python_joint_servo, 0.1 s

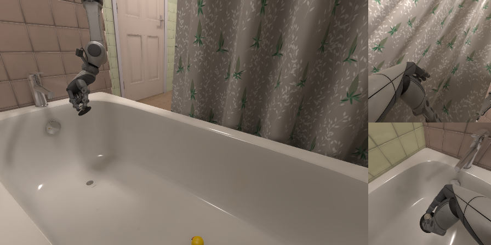R joints 39 69 -108 77 5 -26 -146, 529 -587 512, 57 29 -77, -12 -90 -43, 8, tips 15 30 134, 17 61 135, 7 49 68, -11 46 60. L joints -21 42 -44 121 -1 21 78, 328 85 754, 6 -98 -18, -91 2 -41, 104, tips 9 10 133, 25 -112 135, 7 -113 135, -11 -113 131. Torso joints 622. Camera 1201 -202 766, -91 4 -41, 2 100 5
right.servo_j([0.683, 1.207, -1.893, 1.350, 0.080, -0.448, -2.540])
right.gripper.move(0.008)
right.move_thumb(0.015, 0.030, 0.134)
right.move_index(0.017, 0.061, 0.135)
right.move_middle(0.007, 0.049, 0.068)
right.move_ring(-0.011, 0.046, 0.060)
left.servo_j([-0.366, 0.742, -0.764, 2.106, -0.019, 0.372, 1.370])
left.gripper.move(0.104)
left.move_thumb(0.009, 0.010, 0.133)
left.move_index(0.025, -0.112, 0.135)
left.move_middle(0.007, -0.113, 0.135)
left.move_ring(-0.011, -0.113, 0.131)
torso.move(0.622)

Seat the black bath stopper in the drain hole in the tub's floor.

right.servo_j([0.737, 1.170, -1.940, 1.380, 0.236, -0.605, -2.519])
right.gripper.move(0.000)
right.move_thumb(0.016, 0.044, 0.130)
right.move_index(0.019, 0.048, 0.130)
right.move_middle(0.007, 0.048, 0.068)
